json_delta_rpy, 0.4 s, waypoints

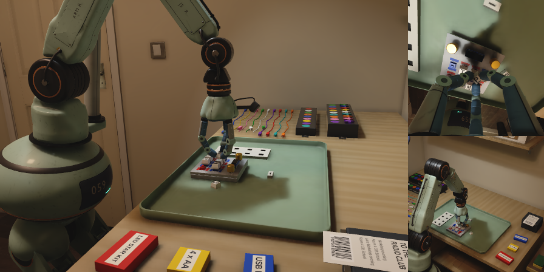R 400 55 67, 0 0 -100, -16 -99 0, 15, tips 0 -14 146, 13 8 147, -15 9 146. Base. Camera 644 -768 352, -32 91 -27, 95 32 -4

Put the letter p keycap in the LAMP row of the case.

{"arm": {"position": {"x": -33.9, "y": -17.3, "z": -1.7}, "rotation": {"roll": 0.1, "pitch": -0.1, "yaw": -40.8}, "grip": 0.00, "thumb": {"thumb_x": 0.0, "thumb_y": 4.0, "thumb_z": -1.7}, "index": {"index_x": -7.4, "index_y": -2.8, "index_z": -3.1}, "middle": {"middle_x": 6.5, "middle_y": -3.9, "middle_z": -3.1}}, "base": {"forward": -0.1, "left": 0.2, "turn_left": 0.0}}
